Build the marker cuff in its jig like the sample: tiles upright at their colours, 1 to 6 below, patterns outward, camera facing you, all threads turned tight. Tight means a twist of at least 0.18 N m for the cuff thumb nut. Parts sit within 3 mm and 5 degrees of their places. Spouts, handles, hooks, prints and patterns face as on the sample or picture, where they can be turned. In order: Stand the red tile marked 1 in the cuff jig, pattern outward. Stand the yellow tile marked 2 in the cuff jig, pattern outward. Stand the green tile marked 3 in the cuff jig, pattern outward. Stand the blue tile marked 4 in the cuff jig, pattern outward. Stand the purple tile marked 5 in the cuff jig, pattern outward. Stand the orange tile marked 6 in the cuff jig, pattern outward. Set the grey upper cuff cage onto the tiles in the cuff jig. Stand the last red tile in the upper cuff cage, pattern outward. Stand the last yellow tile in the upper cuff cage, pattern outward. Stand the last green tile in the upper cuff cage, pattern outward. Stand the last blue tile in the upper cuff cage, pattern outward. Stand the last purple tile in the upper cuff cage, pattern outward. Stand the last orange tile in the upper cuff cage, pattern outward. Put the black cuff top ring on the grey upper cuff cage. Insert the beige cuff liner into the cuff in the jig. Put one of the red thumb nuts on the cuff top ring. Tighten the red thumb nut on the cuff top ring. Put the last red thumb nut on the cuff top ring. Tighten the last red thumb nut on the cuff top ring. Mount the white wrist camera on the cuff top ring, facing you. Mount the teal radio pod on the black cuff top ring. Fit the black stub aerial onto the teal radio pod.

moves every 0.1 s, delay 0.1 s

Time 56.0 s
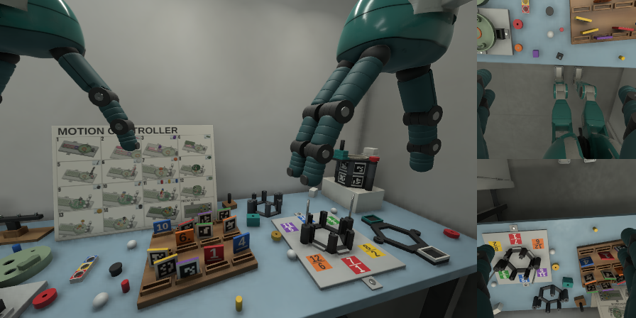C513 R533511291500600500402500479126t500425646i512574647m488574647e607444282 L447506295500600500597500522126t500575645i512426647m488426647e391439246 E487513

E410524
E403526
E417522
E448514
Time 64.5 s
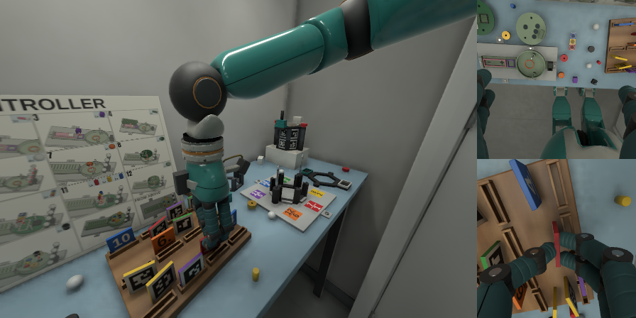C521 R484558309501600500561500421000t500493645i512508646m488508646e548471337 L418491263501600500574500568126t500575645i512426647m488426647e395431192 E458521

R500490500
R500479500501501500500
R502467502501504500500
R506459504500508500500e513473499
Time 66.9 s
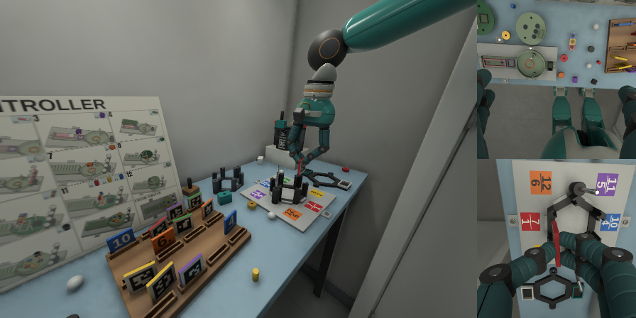C521 R542539352498600505430495571000t500493644i512508646m488508646e603450317 L418491263501600500574500568126t500575645i512426647m488426647e396431192 E458521

R500511500
R500503500500500500500
Rt500529481i500475486m500475486
hold
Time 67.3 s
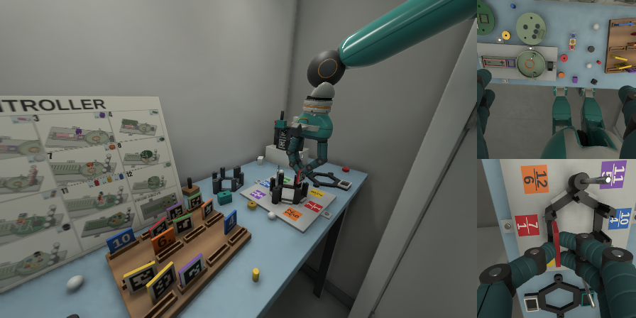C521 R542545353498600505433495574000t500493645i512508646m488508646e602452319 L418491263500600500574500568126t500575645i512426647m488426647e396431192 E458521

hold
R500501500
R502503499501500501500
R503504499
R503504499
R502505499
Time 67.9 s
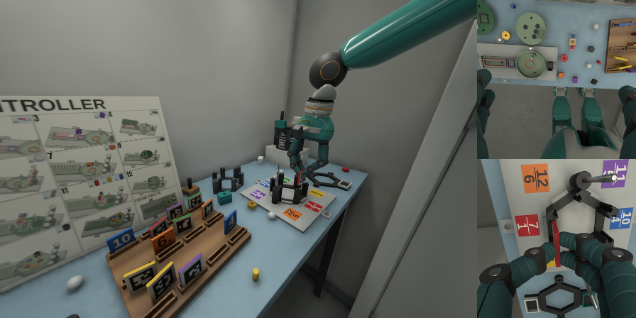C521 R543546353498600506433494574000t500493645i512508646m488508646e602451318 L418491263501600500574500568126t500575645i512426647m488426647e396431192 E458521

R502505499
R501505499
R500505500
R500505500
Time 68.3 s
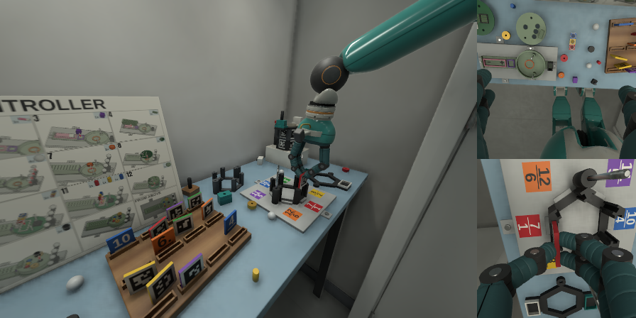C521 R544548352498600506433494574000t500493645i512508646m488508646e602452318 L418491263501600500574500568126t500575645i512426647m488426647e396431192 E458521

R500505500
R500506500
R500506500
R500505500
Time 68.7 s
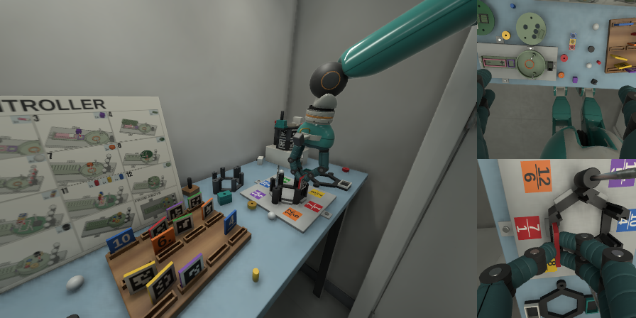C521 R544551352498600506433494574000t500493645i512508646m488508646e601453319 L418491263501600500574500568126t500575645i512426647m488426647e396431192 E458521

R500505500
R500505500
R500505500
R500505500e497499502 Le500500500
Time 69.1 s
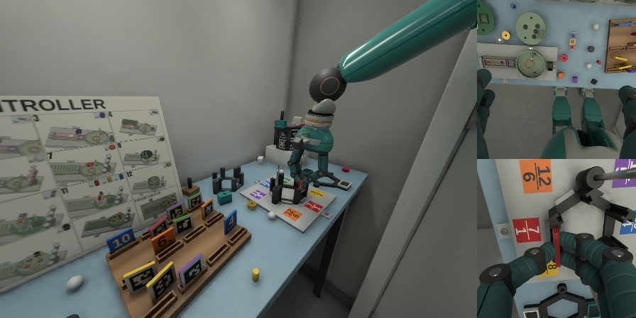C521 R544553352498600506433494574000t500493645i512508646m488508646e601454320 L418491263501600500574500568126t500575645i512426647m488426647e396431192 E458521

R500506500
R499504500
R500502500
hold
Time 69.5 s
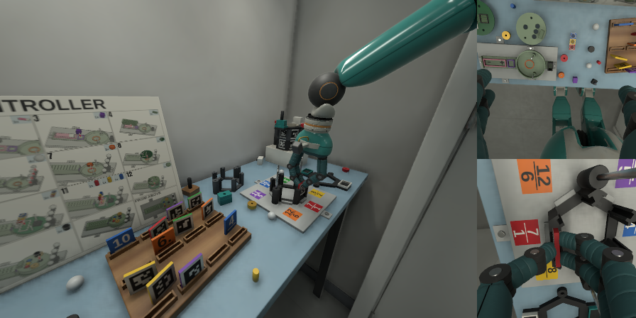C521 R544556352498600506433494574000t500493645i512508646m488508646e600454321 L418491263501600500574500568126t500575645i512426647m488426647e396431192 E458521

hold
Rt500522487i500480489m500480489
Rt500508496i500493497m500493497
Rt500499500i500501500m500501500
Rt500498500i500502500m500502500
Rt500498500i500503500m500503500
Rt500497500i500504500m500504500
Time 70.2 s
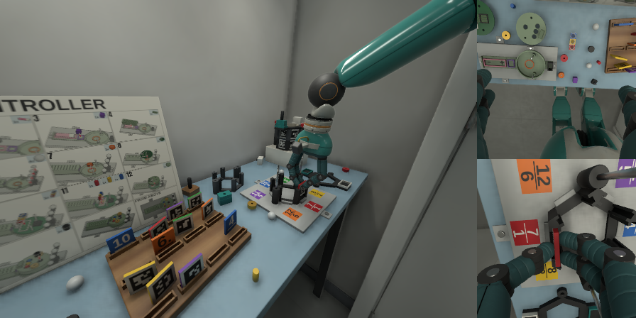C521 R544556352498600506433494574004t500490645i512510646m488510646e600454321 L418491263501600500574500568126t500575645i512426647m488426647e396431192 E458521

Rt500494500i500505500m500505500
hold
hold
hold
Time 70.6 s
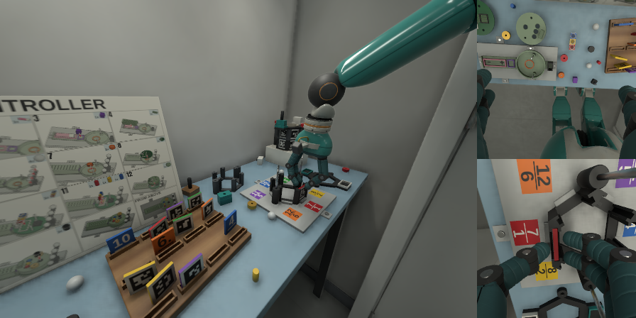C521 R544556352498600506433494574014t500484645i512515646m488515646e600454321 L418491263501600500574500568126t500575645i512426647m488426647e396431192 E458521

hold
hold
hold
hold
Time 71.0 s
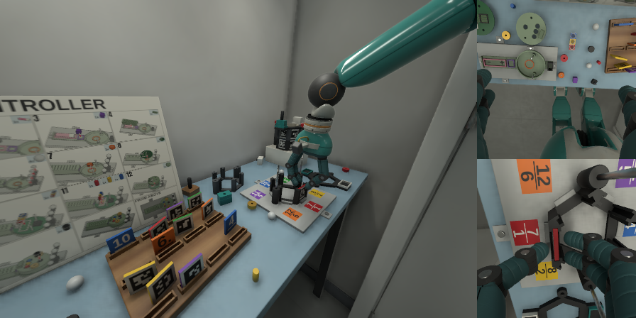C521 R544556352498600506433494574015t500483645i512516646m488516646e600454321 L418491263501600500574500568126t500575645i512426647m488426647e396431192 E458521

hold
Rt500499500
R500495500t500501500i500499500m500499500
R500485499t500507497i500495498m500494498
R495474496t500503499i500498499m500498499
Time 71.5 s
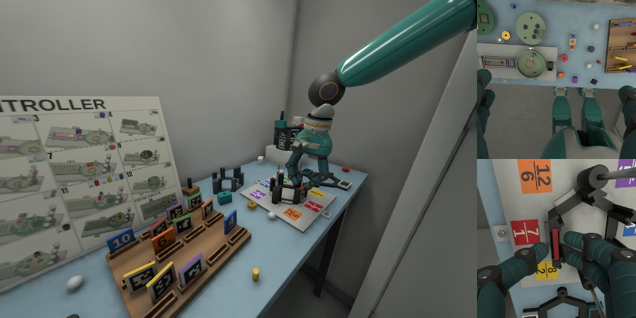C521 R544555352498600506433494574015t500483645i512516646m488516646e600454321 L418491263501600500574500568126t500575645i512426647m488426647e396431192 E458521

R488464491500501500500t500508497i500493498m500493498
R478463484t500499501i500500501m500500501
R470469478499502499500t500505499i500496499m500496499
R463477473t500495503i500504502m500504502
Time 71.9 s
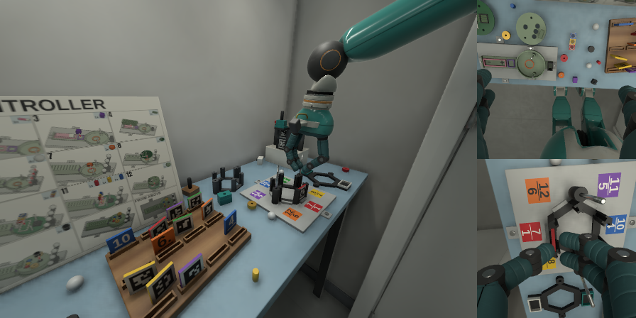C521 R538541348497600507434493575004t500490643i512511645m488510645e602450318 L418491263500600500574500568126t500575645i512426647m488426647e396431192 E458521

R460483471499502499500m500504501
R459488471499502500500t500495502e470502519
R458492471498502500500e465502520
R458495470498503499500e461502520
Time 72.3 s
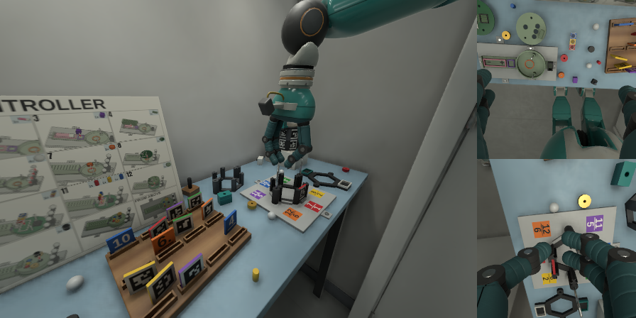C521 R521532336498600506436495577011t500486646i512514647m488514646e592451325 L418491263500600500574500568126t500575645i512426647m488426647e396431192 E458521

R458497470
R458499470499502500500
R458501470499503500500
R457501470499503500500
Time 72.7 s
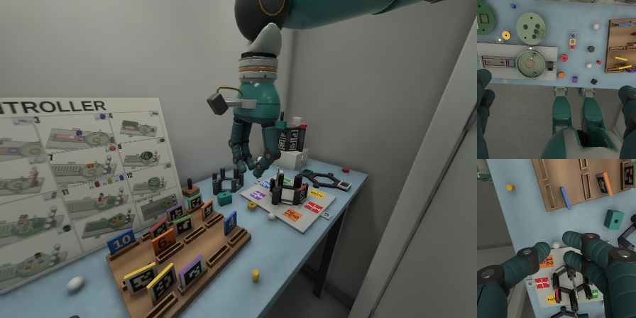C521 R502532323500600504439497579012t500485646i512514647m488515646e573453333 L418492263501600500574500568126t500575645i512426647m488426647e396431192 E458521

R457503470499502499500e446506508
R458506470499502500500e445505503
R458509471499503500500e447508499
R459511472499502500500e449510495
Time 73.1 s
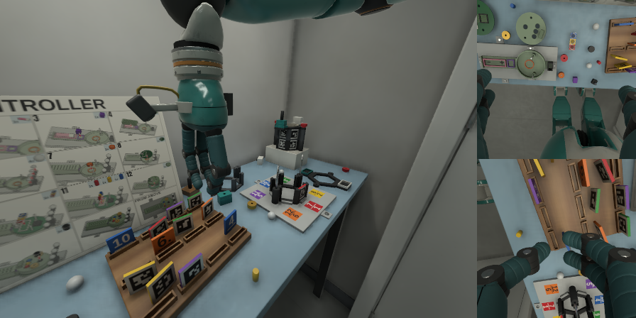C521 R482533309501600503442498582012t500485646i512514647m488515646e549456336 L418492263501600500574500568126t500575645i512426647m488426647e395431192 E458521

R461517472498502500500e450514492
R465525476499502500500
R472533481499502500500
R482533488
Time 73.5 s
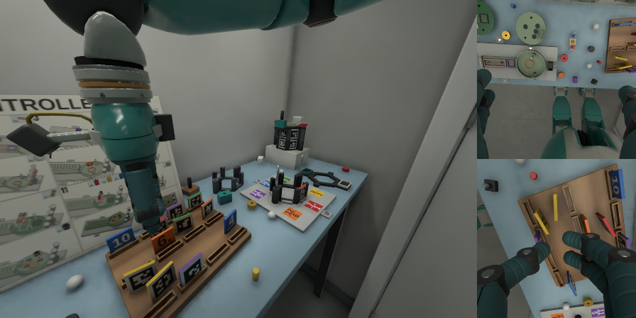C521 R465540297501600501445500584012t500485646i512514647m488515646e527461333 L418491263501600500574500568126t500575645i512426647m488426647e395431192 E458521

R492527495
R498517499
R500508500
hold
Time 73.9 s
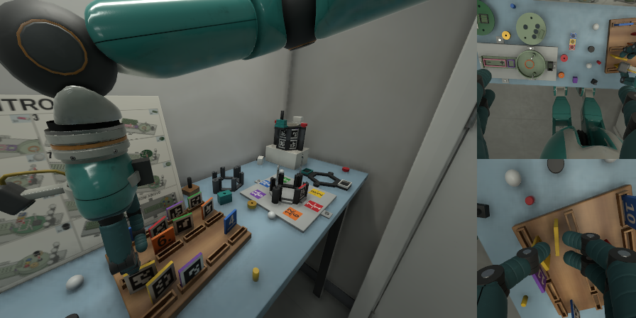C521 R460552294501600501446500584012t500485646i512514647m488515646e520469330 L418491263500600500574500568126t500575645i512426647m488426647e395431192 E458521

hold
hold
R500506501
R500512501500500501500
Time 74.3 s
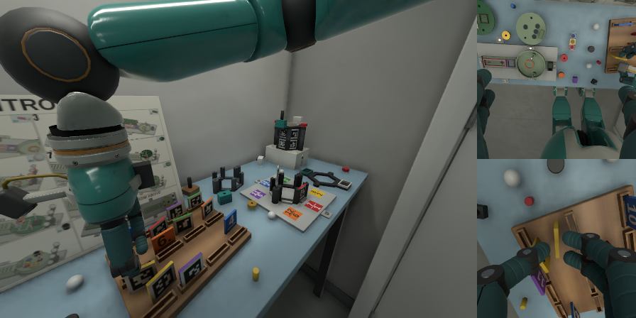C521 R460553294501600501446500584012t500485646i512514647m488515646e520470330 L418491263501600500574500568126t500575645i512426647m488426647e395431192 E458521

R500513501
R500510500
R500506500
hold
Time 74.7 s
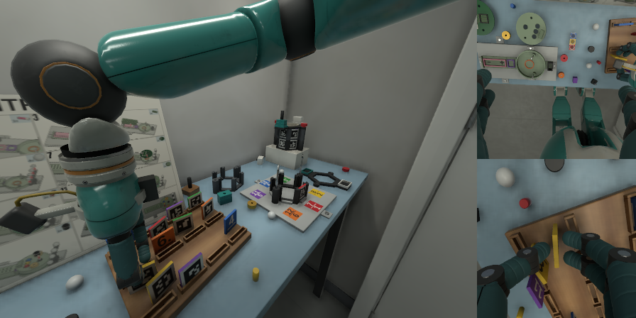C521 R460558294500600501446500584012t500485646i512514647m488515646e520473330 L418491263501600500574500568126t500575645i512426647m488426647e395431192 E458521

hold
R500500500t500505500i500495500m500496500
Ri500494500m500495500
Rt500505500i500494500
Rt500505500i500494500m500495500
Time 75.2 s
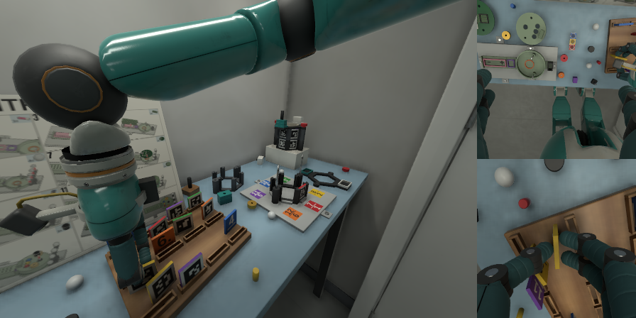C521 R460558294500600501446499584005t500489646i512510647m488511647e520473330 L418491263501600500574500568126t500575645i512426647m488426647e395431192 E458521

Rt500501500i500494500m500495500
Rt500506497i500494497m500496498
Rt500519489i500485492m500487493
Rt500530481i500478487m500479488
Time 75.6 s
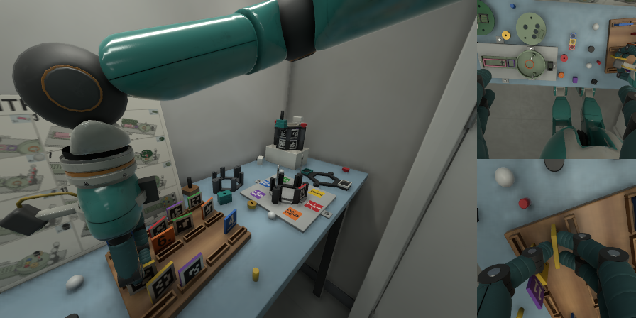C521 R460558294500600501446499584001t500490646i512507647m488509647e520473330 L418491263501600500574500568126t500575645i512426647m488426647e395431192 E458521

Rt500532478i500475485m500476486
Rt500531479
hold
Rt500530480m500477487
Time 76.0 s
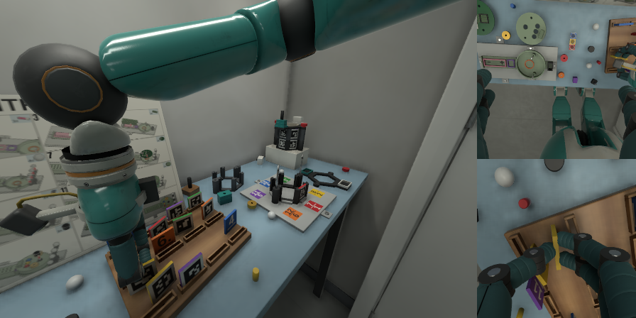C521 R460558294500600501446499584000t500492644i512507646m488508646e520473330 L418491263501600500574500568126t500575645i512426647m488426647e395431192 E458521

hold
R500498500
R500490500
R501480501
R504468503500498500500e507477502
R507459505500497500500
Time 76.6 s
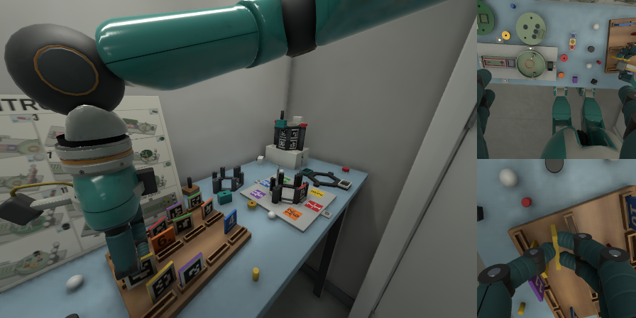C521 R460553294500600501446499584000t500492644i512507646m488508646e521471331 L418491263501600500574500568126t500575645i512426647m488426647e395431192 E458521

R514456510500495500500
R522460516500492500500
R527465521500489500500
R531471525500487500500
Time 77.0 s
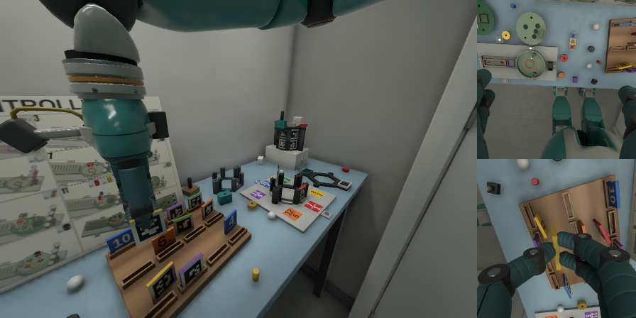C521 R466535299499600501439499580000t500492644i512507646m488508646e530459333 L418491263501600500574500568126t500575645i512426647m488426647e396431192 E458521

R535478527500486500500
R537483529500485501500e551487502
R539488530500484500500e550489498
R539491530500484500500
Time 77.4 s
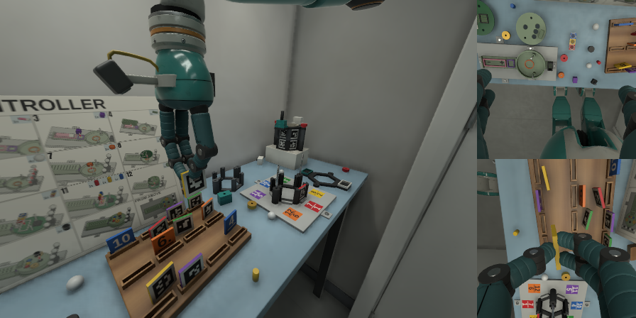C521 R481525311498600500424498565000t500492644i512507646m488508646e552453336 L418491263501600500574499568126t500575645i512426647m488426647e396431192 E458521

R539494531500484501500
R539498531500484501500
R539499531501484500500
R539500532501483500500
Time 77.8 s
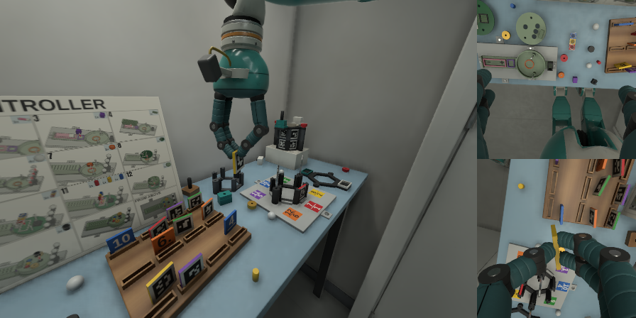C521 R499522324497600499411498545000t500492644i512507646m488508646e574451332 L418491263501600500574499568126t500575645i512426647m488426647e396431192 E458521

R539501532501483501500
R539503531501484501500
R538505531501484500500
R538507532501484500500
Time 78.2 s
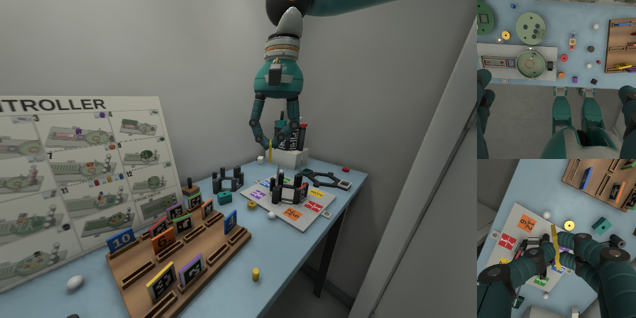C521 R517522338496600499402497521000t500492644i512507646m488508646e591450325 L418491263501600500574499568126t500575645i512426647m488426647e396431192 E458521

R538510531501484501500
R537514530501484501500
R536520529501485501500
R532526526501486500500
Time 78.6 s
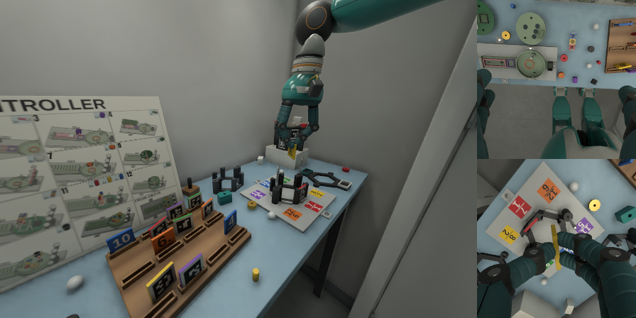C521 R534527352496600499400496497000t500492644i512507646m488508646e601449319 L418491263501600500574499568126t500575645i512426647m488426647e396431192 E458521

R525532521501489500500
R517536514500493501500
R509531508500496500500
R503522503501499500500
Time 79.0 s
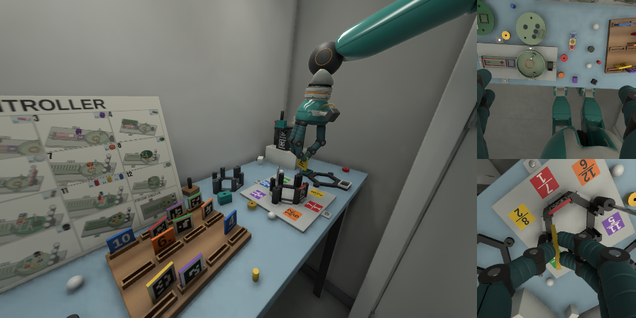C521 R546540361495600498402495481000t500492644i512507646m488508646e601452319 L418491263501600500574500568126t500575645i512426647m488426647e396431192 E458521

R499511500
hold
R500500500
hold
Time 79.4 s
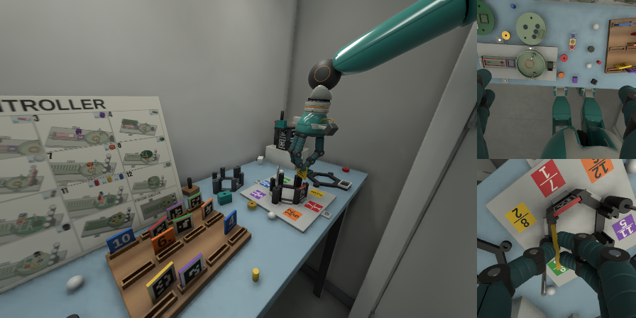C521 R546546362495600499402495480000t500492644i512507646m488508646e600453320 L418491263500600500574500568126t500575645i512426647m488426647e396431192 E458521

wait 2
R501501499500501500500
R501503499499503501500
R502505499499504501500
R501505500499503500500t500530481i500474484
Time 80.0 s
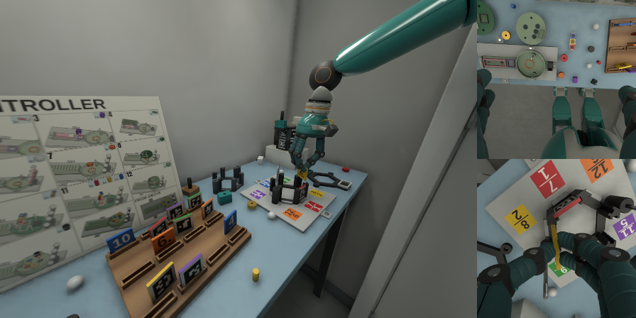C521 R547547362494600498402494482000t500492644i512507646m488508646e601454320 L418491263501600500574500568126t500575645i512426647m488426647e396431192 E458521

R500505500
R500505500e497499501
R500505500e497499502
R499505500e498500501
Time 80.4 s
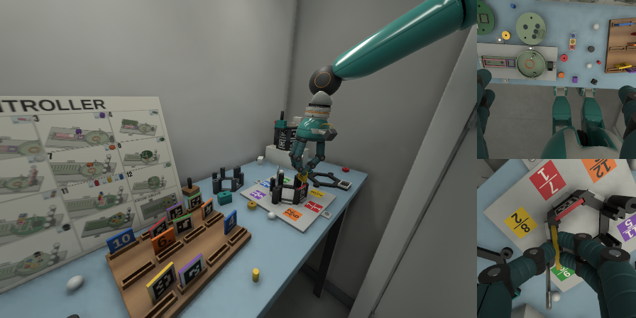C521 R547550362494600498401494484000t500492644i512507646m488508646e600454321 L418491263500600500574500568126t500575645i512426647m488426647e396431192 E458521

R500506500
R500505501
R500504500
R500505500
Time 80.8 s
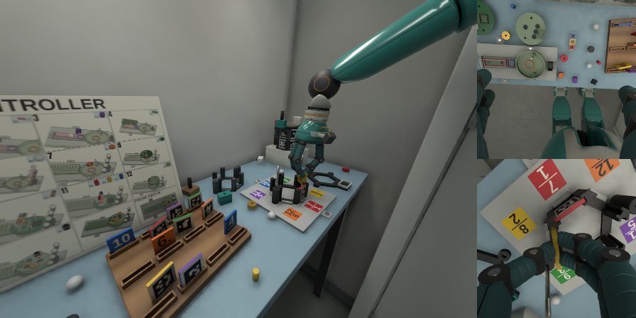C521 R547552362494600498401494484000t500492644i512507646m488508646e599454321 L418491263500600500574500568126t500575645i512426647m488426647e396431192 E458521

R500505500
R500505500
R500506500
R500506500
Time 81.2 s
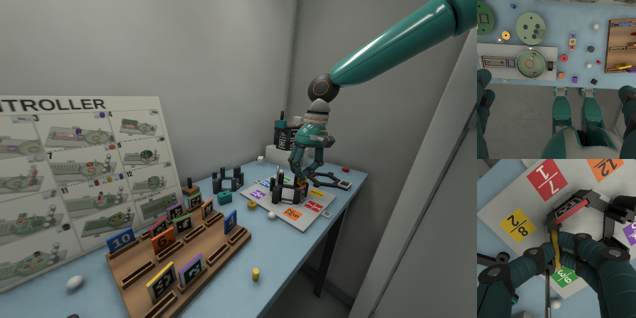C521 R547554362494600498401494484000t500492644i512507646m488508646e598455322 L418491263501600500574500568126t500575645i512426647m488426647e396431192 E458521

R501504500
hold
hold
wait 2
Rt500516492i500486493m500487494
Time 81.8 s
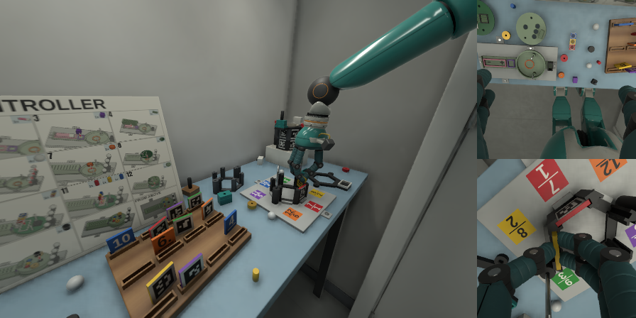C521 R547556362494600498401494484000t500492644i512507646m488508646e598456322 L418491263501600500574500568126t500575645i512426647m488426647e396431192 E458521

Rt500499500i500499500m500499500
Rt500499500i500501500m500501500
Rt500498500i500503500m500503500
Rt500497500i500503500m500504500
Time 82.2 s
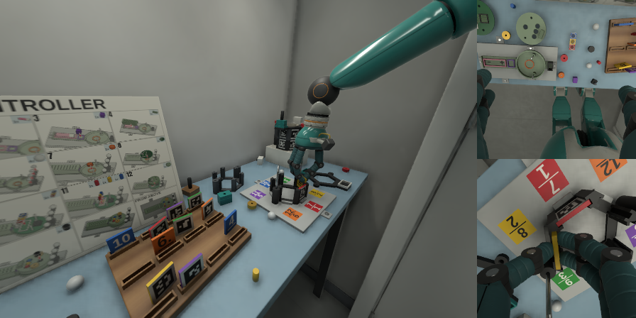C521 R547556362494600498401494484003t500489645i512508647m488510646e598456322 L418491263501600500574500568126t500575645i512426647m488426647e396431192 E458521

Ri500503500
Rm500501500
Ri500504500
Rt500499500m500501500
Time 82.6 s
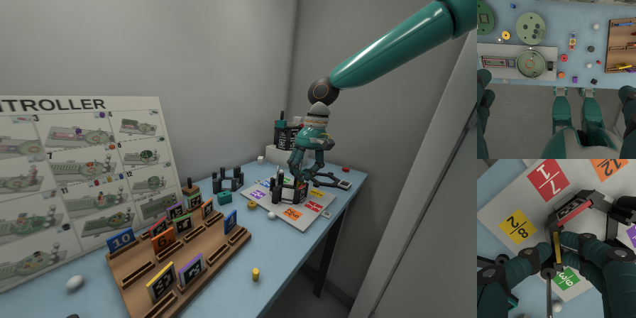C521 R547556362494600498401494484008t500487645i512512647m488513646e598456322 L418491263501600500574500568126t500575645i512426647m488426647e396431192 E458521

hold
Rt500499500
Rt500499500m500501500
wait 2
R499491500t500498500i500502500m500502500
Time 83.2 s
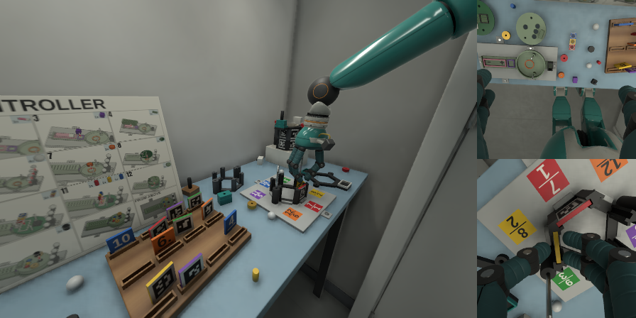C521 R547556362494600498401494484012t500485645i512514647m488514646e598456322 L418491263501600500574500568126t500575645i512426647m488426647e396431192 E458521

R498480499
R494469497500502500500t500498500
R489461493500505500500
R480462488499509499500
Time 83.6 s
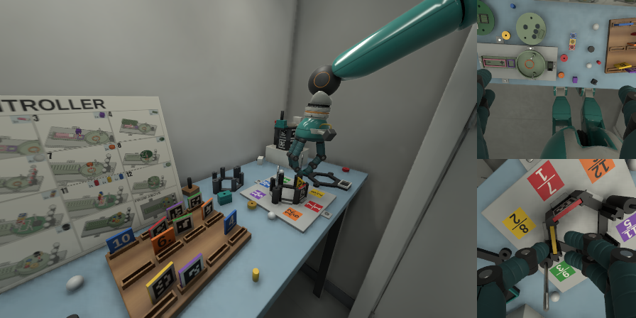C521 R546547361494600498401494485015t500483645i512516647m488516646e600453320 L418491263501600500574500568126t500575645i512426647m488426647e396431192 E458521

R471467485499512499500
R463474482499514499500
R460480479499516498500
R458486478499517498500
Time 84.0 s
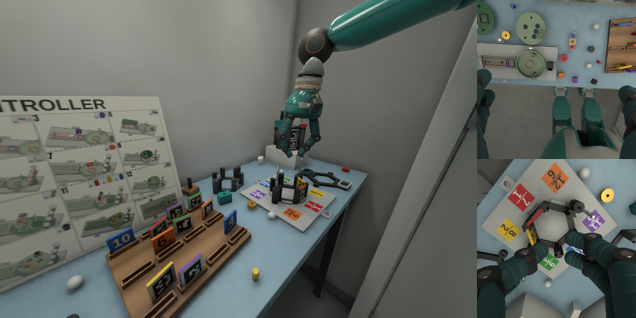C521 R534533355495600499400495503016t500483645i512516647m488516646e598451321 L418491263501600500574500568126t500575645i512426647m488426647e396431192 E458521

R457491478499518499500e474501516
R457495478499518499500e469502517
R456497477499518499500e465503517
R456500477499519498500e461505517
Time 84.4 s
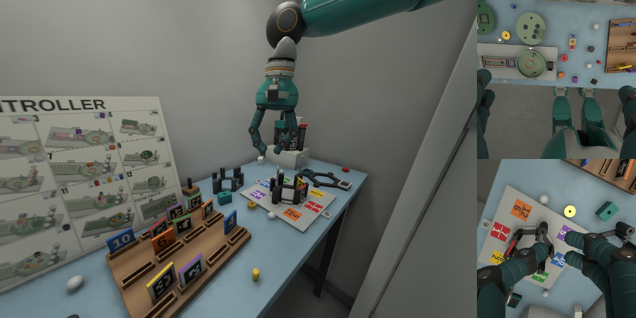C521 R514528345497600499404497529016t500483645i512516647m488516646e587452328 L418491263500600500574500568126t500575645i512426647m488426647e396431192 E458521

R456501478500519499500e460503514
R457504478500518499500
R457505478500518499500
R457511478500518499500
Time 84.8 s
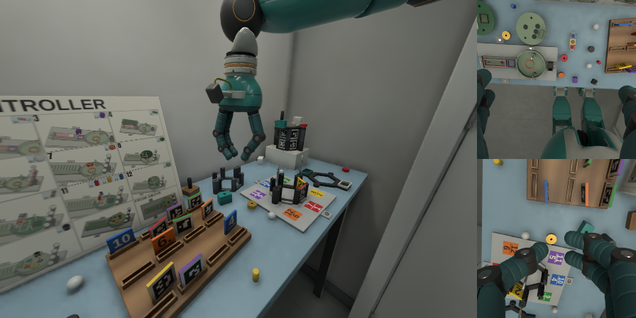C521 R495528335499600500416499554016t500483645i512516647m488516646e569454334 L418491263500600500574500568126t500575645i512426647m488426647e396431192 E458521

R458514479500517499500
R461520480500516499500
R465527482500515500500
R474534487500511500500e467517498
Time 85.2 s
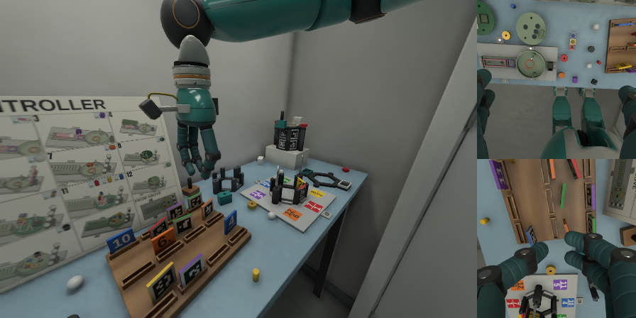C521 R476535326501600501433500574016t500483645i512516647m488516646e548459336 L418491263500600500574500568126t500575645i512426647m488426647e396431192 E458521

R483537492500507500500
R491531496
R497522498500501501500
R500511500
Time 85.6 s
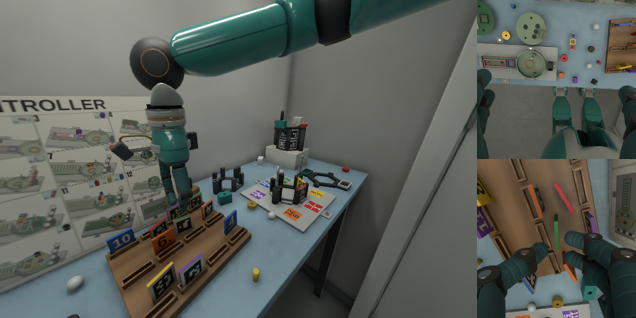C521 R468550321502600501442500582016t500483645i512516647m488516646e536467335 L418492263500600500574500568126t500575645i512426647m488426647e396431192 E458521

hold
R500500500500500500500
hold
hold
R501506501
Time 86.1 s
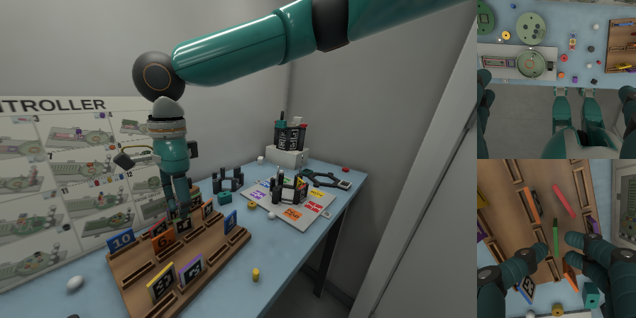C521 R468553321501600501443500582016t500483645i512516647m488516646e536469335 L418491263501600500574500568126t500575645i512426647m488426647e396431192 E458521

R502511501
R502513500
R500511500
R500507500
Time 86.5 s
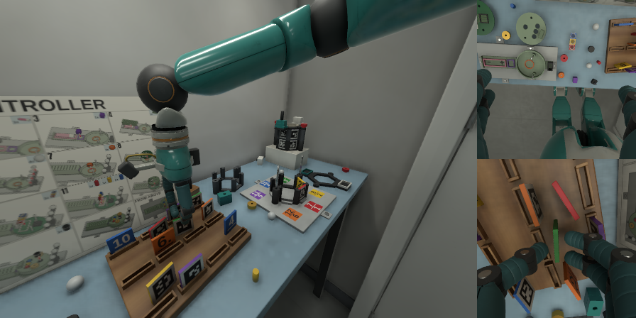C521 R468557321501600501442500582016t500483645i512516647m488516646e536471335 L418491263501600500574500568126t500575645i512426647m488426647e396431192 E458521

hold
hold
Rt500504500i500495500m500496500
hold
Rt500504500i500494500m500496500
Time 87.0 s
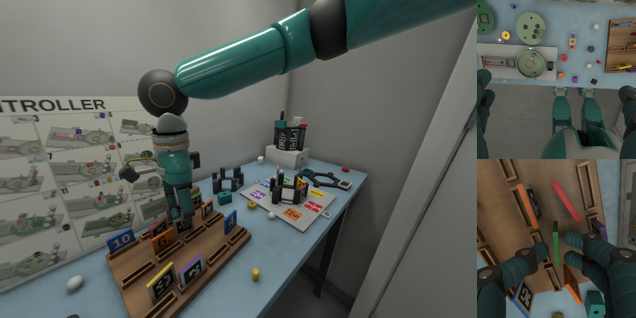C521 R468559322501600501442500582013t500485645i512514647m488514646e536472335 L418491263500600500574500568126t500575645i512426647m488426647e396431192 E458521

Rt500504500i500494499m500495500
Rt500504500i500494499
Rt500504500i500495500m500495500
Rt500499500i500501500m500495500
